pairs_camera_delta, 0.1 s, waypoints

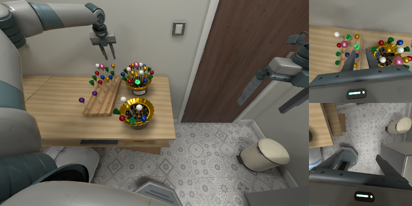R 395 8 419, 0 66 75, 96 21 -19, 128. L -296 -308 763, -8 39 92, 97 -18 16, 40. Base. Camera 644, 0 -67 -75

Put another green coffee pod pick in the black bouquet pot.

R: position x=+0 y=+0 z=+0 rotation rx=-0.2 ry=+0.1 rz=-0.1 | L: position x=-15 y=-4 z=+14 rotation rx=-0.3 ry=+0.1 rz=+0.2 grip=+4 | base forward=+0 left=+0 turn_left=-0.1
